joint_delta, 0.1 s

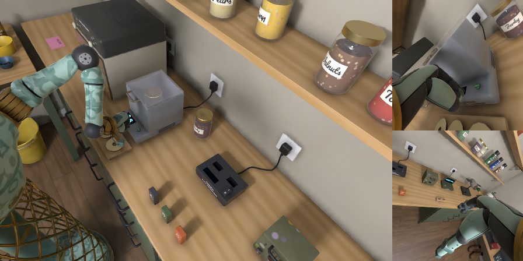R joints 161 -14 -75 55 59 -104 -40, 346 -254 526, 0 0 -100, 100 0 0, 81, tips 13 -10 103, 18 89 104, 3 90 105. L joints 123 43 12 134 -125 -90 171, 299 367 97, 5 30 -95, -18 -93 -31, 0, tips 21 -41 69, 14 -46 106, 5 -37 64. Torso joints 781. Camera 592 -220 838, -3 64 -76, 99 14 8

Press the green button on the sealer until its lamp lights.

L500501498495498504496500t498502499i500502499m500501500
